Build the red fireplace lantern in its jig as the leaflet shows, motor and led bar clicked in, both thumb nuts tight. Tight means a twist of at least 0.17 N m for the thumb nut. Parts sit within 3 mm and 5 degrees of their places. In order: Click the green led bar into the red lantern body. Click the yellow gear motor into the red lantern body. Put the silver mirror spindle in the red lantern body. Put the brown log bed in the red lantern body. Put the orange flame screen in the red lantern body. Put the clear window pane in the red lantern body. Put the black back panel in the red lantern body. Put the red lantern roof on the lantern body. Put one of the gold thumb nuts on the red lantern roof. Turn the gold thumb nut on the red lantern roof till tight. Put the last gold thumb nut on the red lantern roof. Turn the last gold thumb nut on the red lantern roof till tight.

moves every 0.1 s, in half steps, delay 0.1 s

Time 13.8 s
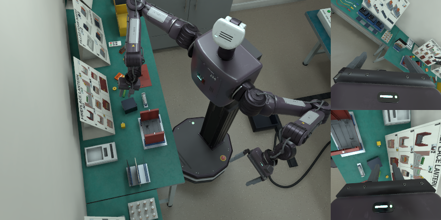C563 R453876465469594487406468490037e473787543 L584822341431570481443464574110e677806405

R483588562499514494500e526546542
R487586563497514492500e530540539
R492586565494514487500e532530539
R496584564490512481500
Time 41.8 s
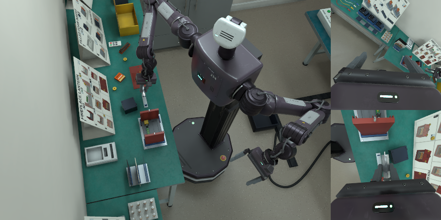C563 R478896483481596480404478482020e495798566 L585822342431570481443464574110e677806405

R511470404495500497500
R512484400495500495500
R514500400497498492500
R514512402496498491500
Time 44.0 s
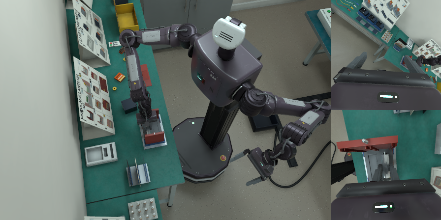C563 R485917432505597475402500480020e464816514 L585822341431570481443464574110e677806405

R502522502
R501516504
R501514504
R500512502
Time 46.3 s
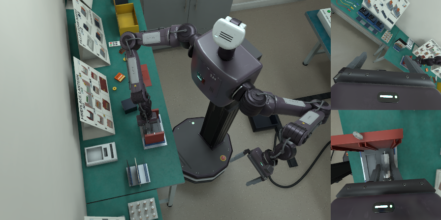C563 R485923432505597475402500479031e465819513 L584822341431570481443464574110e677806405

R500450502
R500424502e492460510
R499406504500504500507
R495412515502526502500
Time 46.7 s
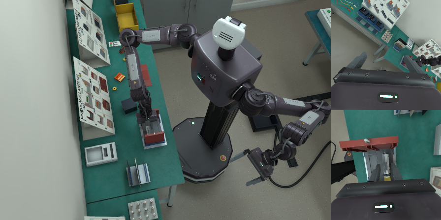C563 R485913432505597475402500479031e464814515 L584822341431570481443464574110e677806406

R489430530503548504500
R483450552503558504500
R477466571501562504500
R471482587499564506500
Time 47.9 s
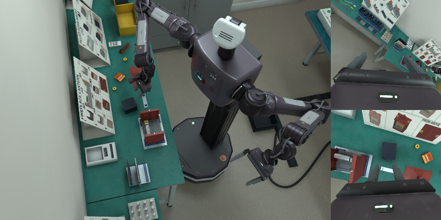C563 R469895481469594491454494589038e484801558 L584822341431570481443464574110e677806405

R474508604492562501500e575478553
R472510603492562501500
R474510600490562500500
R476512604490562502500
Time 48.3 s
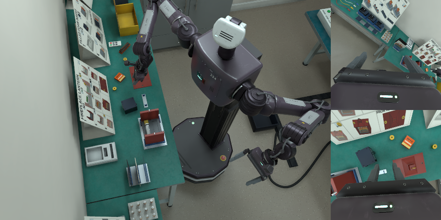C563 R463897504465594501501500600038e500796570 L584822342431570481443464574110e677806405

R474514602489562504500
R474516600489562506500e546492518
R474516600489562506500e539496513
R476518600487562505500e532498510
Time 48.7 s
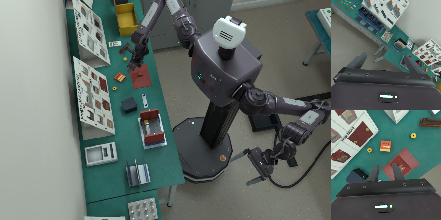C563 R457900527466593510548509587038e513792575 L584822342431570481443464574110e677806405

R475522598487562505500e523500506
R475524598487560505500e515508505
R477524596484560503500
R479524593484560499500
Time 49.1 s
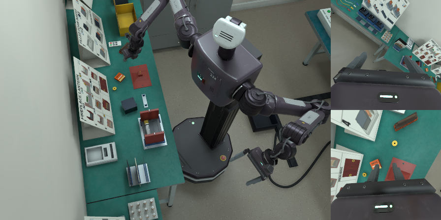C563 R451905550469594516582518554038e518793577 L584822342431570481443464574110e677806405

R480524591481560495500
R480524589480558491500
R480526589480558489500e468522492
R480530589482556489500e455526486 Le499504496
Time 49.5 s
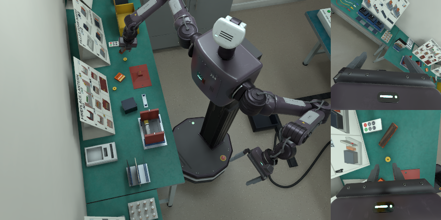C563 R446911570479597514598520508038e515795576 L584822342431570481443464574110e677806405

R482532589484554489500e431516476
R485534572485554486500e415506457
R491534550485552486500e412510451
R495526525488542490500
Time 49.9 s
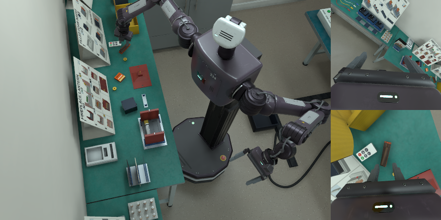C563 R442919589493600506593508464038e501799570 L584822342431570481443464574110e677806405

R501518508493528493500
R504508499497514496500
hold
hold
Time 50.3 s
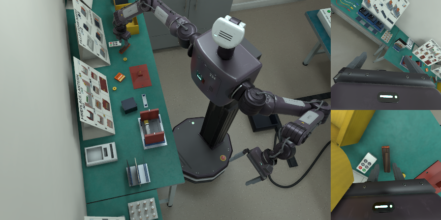C563 R441924592501600500582500443038e491801563 L584822342431570481443464574110e677806405

hold
hold
hold
hold
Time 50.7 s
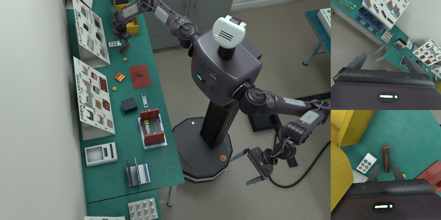C563 R441924593500600500582500443038e491801563 L584822342431570481443464574110e677806405

hold
R504498497
hold
hold
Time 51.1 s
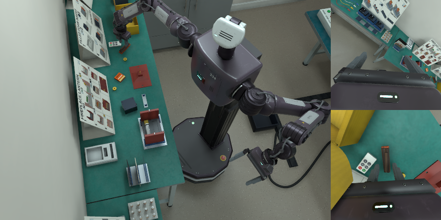C563 R442924592500600500582500443038e491801563 L584822342431570481443464574110e677806405

R504498499
hold
R502500500
R502514500
R504530499
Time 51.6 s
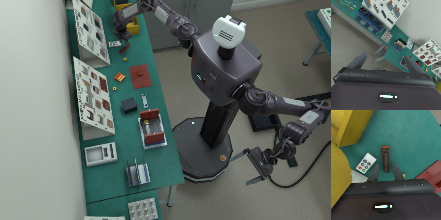C563 R442924592500600500582500443038e491801563 L584822342431570481443464574110e677806405

R504536499e482526481
R504536499e487530484 Le501496504
R504534501e489532486
R504528499
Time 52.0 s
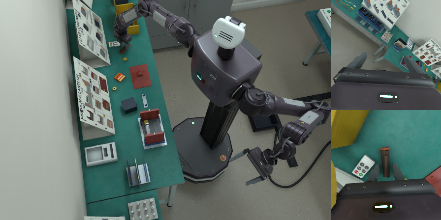C563 R442932592501600500582500443038e486806559 L584822342431570481443464574110e677806405

R504516499
hold
hold
R502496500500500500462
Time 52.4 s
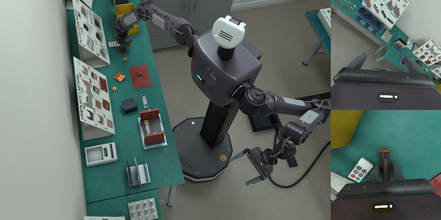C563 R442936592500600500582500443038e485810557 L584822342431570481443464574110e677806405

hold
R502498500
hold
hold
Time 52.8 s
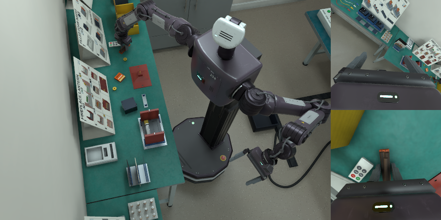C563 R442936592500600500582500443026e485810557 L584822342431570481443464574110e677806405

hold
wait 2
R504482497503500506500
R506466487506496509500
R517462458510492512500
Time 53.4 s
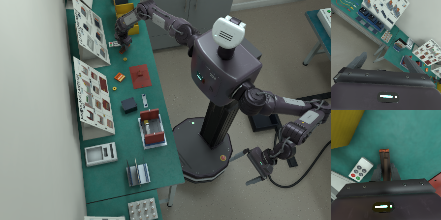C563 R442935592499600501582502443025e486808559 L584822342431570481443464574110e677806405

R527464426513490516500
R530464411515488517500
R531466405513488516500
R529470403511488514500
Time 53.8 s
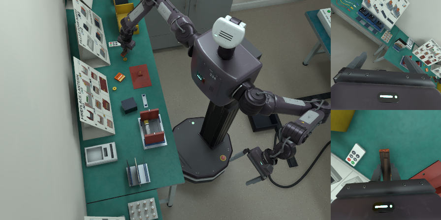C563 R447927578487599511585517450025e498796568 L584822342431570481443464574110e677806405

R529472405511486514500
R532472407509486515500
R532470407506488513500
R533470404504488509500
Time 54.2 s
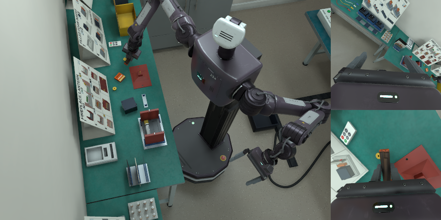C563 R453920557474595517587530461025e504791571 L584822342431570481443464574110e677806405

R535472402499486504500
R535472404498486502500
R533472402498486502500
R535472402496486501500
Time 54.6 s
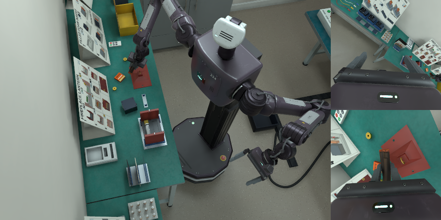C563 R460913535468594515589535470025e504790571 L584822342431570481443464574110e677806405

R535472402494486499500
R535472402494486499500
R535472402494486499500
R535472402492486499500
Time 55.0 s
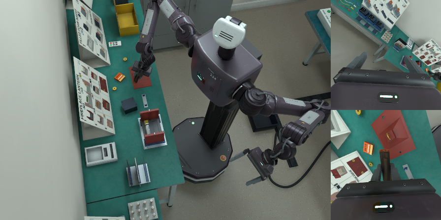C563 R468907513467594508592534479025e499794569 L584822342431570481443464574110e677806405

R535472402492486499500
R535472402492484499500
R535472402492484499500
R535472404491486496500e434536427
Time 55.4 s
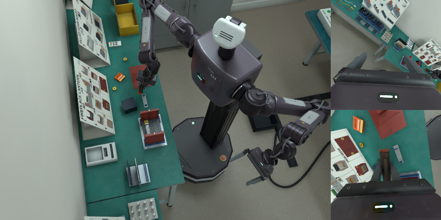C563 R475901491466594498594533488025e488801561 L584822342431570481443464574110e677806405

R537472404493486493500e426528410
R537472404494486491500e431522399
R539472403496486489500e441516389
R541472405499486486500e445496380
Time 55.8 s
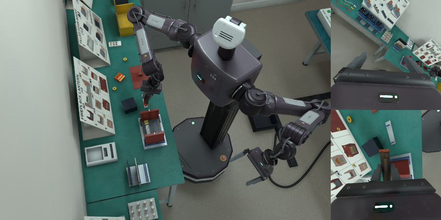C563 R483895469472595489596528497025e472808541 L584822341431570481443464574110e677806405

R544476407505486483500e451470369
R542490409511484480500e463454366
R541512413514482477500e480456369
R532548439516482479500e497488395
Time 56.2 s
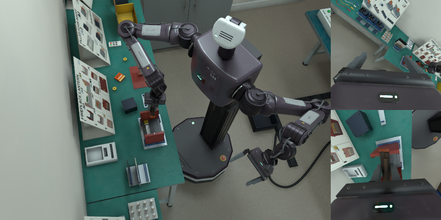C563 R492890448486598490598515508025e462803513 L584822341431570481443464574110e677805406

R520578466517484481500e506522424
R510590488510490488500
R502588502503496495500
R501568506
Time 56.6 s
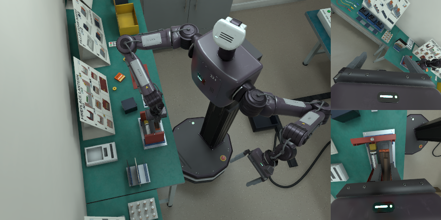C563 R497906437500600501598500520025e462806494 L585822341431570481443464574110e677806406

R501546506e506536501
R503522504
R500506502
hold
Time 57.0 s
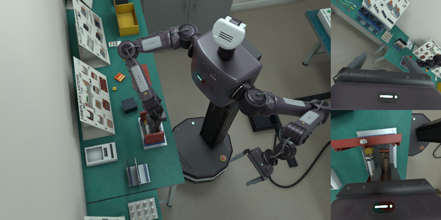C563 R497917438500600501598500521025e464813493 L584822341431570481443464574110e677806406

hold
hold
hold
hold
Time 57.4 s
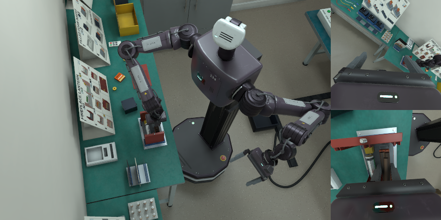C563 R497917438500600501598500521025e464813494 L584822341431570481443464574110e677806405

R501498504
hold
R499500504
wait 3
R500518502
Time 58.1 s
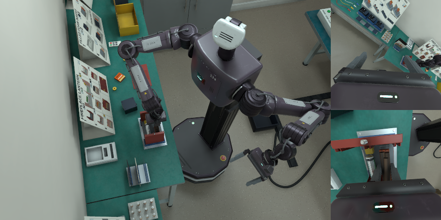C563 R497917438500600501598500521025e463813494 L584822341431570481443464574110e677806405

R500538502
R501544504
R500536502
R500524502
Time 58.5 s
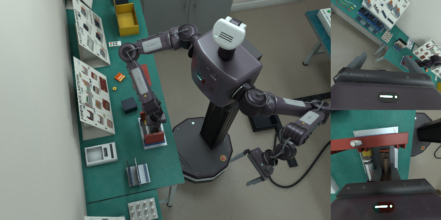C563 R497924438500600501598500521025e465817493 L585822341431570481443464574110e677806405

R500516502
R501512504
R498510502
R498506502
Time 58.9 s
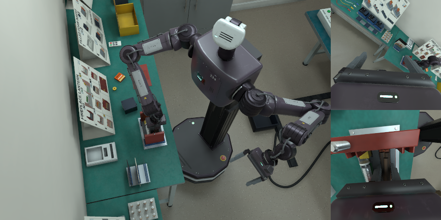C563 R497928438500600501598500521025e465819492 L585822341431570481443464574110e677806405

hold
R501502504
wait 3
R501502504500500500515
R500500502500500500511
hold
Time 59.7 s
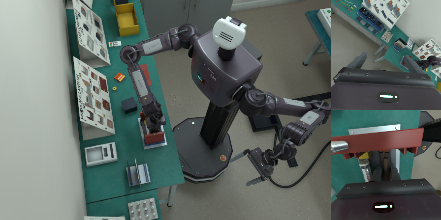C563 R497929438500600501598500521025e465820492 L585822341431570481443464574110e677806405

hold
hold
hold
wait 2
R501476504
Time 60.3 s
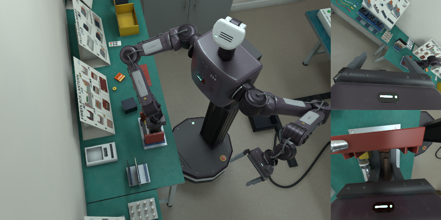C563 R497929438500600501598500521036e466820492 L585822341431570481443464574110e677806405

R501448504e491470506
R498422502e487456508
R500406500498498500490e488452512
R500410498494486503500e489452516
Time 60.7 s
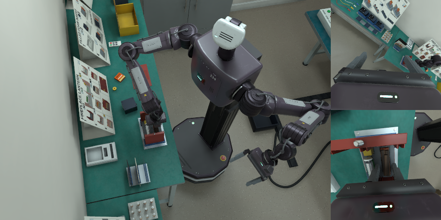C563 R496919438500600501598500521036e464814494 L584822341431570481443464574110e677806406

R497426492489470508500e491454516
R492448487484456511500
R490464481482446513500
R487472476483442517500
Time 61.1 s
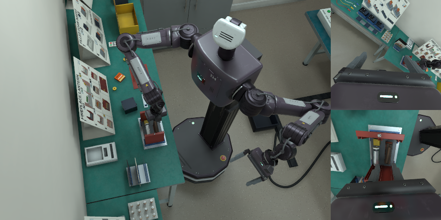C563 R496902436495600492591508541028e462804498 L585822341431570481443464574110e677806406

R486476470483442519500
R486482466486442521500
R483486461490442522500e497482494
R480492457494442523500e503482481
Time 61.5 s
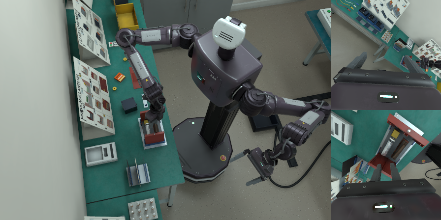C563 R492897429488596476562526574026e461801502 L584822341431570481443464574110e677806406

R477496451498440525500e501488473
R478500449502440522500e500490467
R478502449504440522500e501486461
R476504447504440522500e505484458
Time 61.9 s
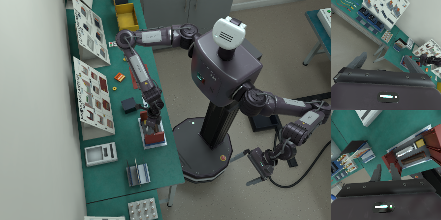C563 R488896418484594469518534592026e462798496 L585822341431570481443464574110e677806405

R476504447506440521500
R476504445506440523500
R478506447504440524500
R480504447504440522500
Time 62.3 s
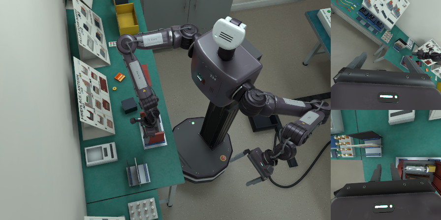C563 R482898405484593466469528591026e463794486 L584822341431570481443464574110e677806406

R478504447506440521500
R480506449506440521500e519482450
R483508450506440521500e518496454
R482506448505440517500e513514469
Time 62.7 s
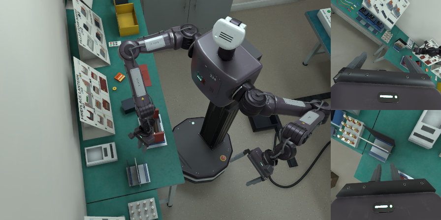C563 R477899393485592463427515567026e467792476 L584822341431570481443464574110e677806406

R485508452506438511500e511524472
R487508452504436509500e513520471
R489508453501438508500e516514467
R490510457499440506500e519508462
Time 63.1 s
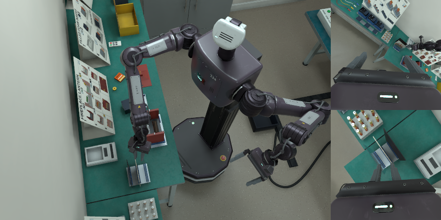C563 R474901380494592462403504526026e470795469 L584822341431570481443464574110e677806406

R493508461497444505500e520512466 Le499500496
R495504472496458503500e514518475
R497502482496472503500e508524486
hold
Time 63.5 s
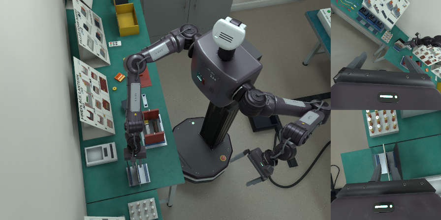C563 R472903371507592461401501485026e473798462 L585822341431570481443464574110e677806406

hold
R499498504500500500500
hold
hold
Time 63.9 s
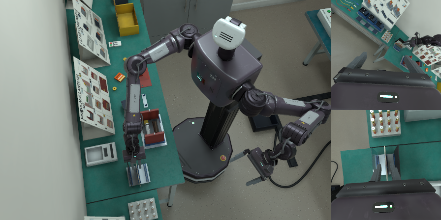C563 R472904370508591460402500479026e474799462 L584822341431570481443464574110e677806406

hold
R501514504
R501530504
R503536504
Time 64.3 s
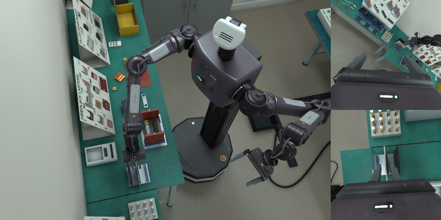C563 R471905370508592461402500479026e474800462 L585822341431570481443464574110e677806406

R500532502e508536497
R501530504e506538499
R499526504
R500514502
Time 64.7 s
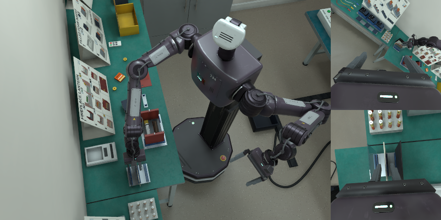C563 R472913370509592461402500479026e475807461 L584822341431570481443464574110e677806406

hold
hold
R501498504498500500474
hold
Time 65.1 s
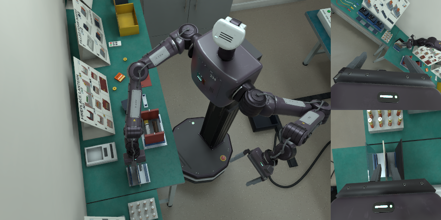C563 R472915370508592461402500479026e476809461 L585822341431570481443464574110e677806406

hold
hold
hold
hold
hold
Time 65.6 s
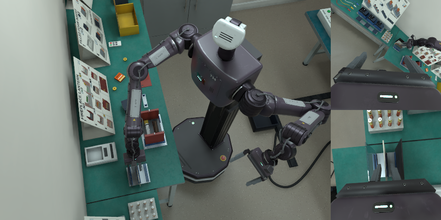C563 R471915370508591460402500479026e476809461 L584822341431570481443464574110e677806406

hold
hold
hold
hold
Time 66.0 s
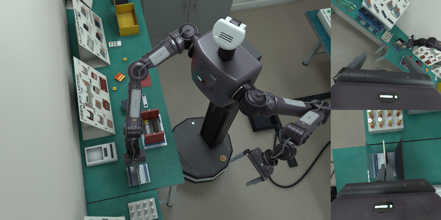C563 R472915370508591460402500479002e476809461 L585822341431570481443464574110e677806406

hold
R501478504
R501454508500500502500
R499438529501502514500
R498430553499506527500
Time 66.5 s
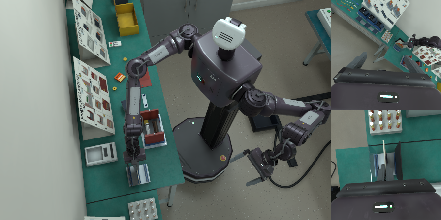C563 R471909371506592460402498480002e474806462 L584822341431570481443464574110e677806406

R501428571499506529500
R505430580501504526500
R512438585503504518500
R518448586505502507500e487448553
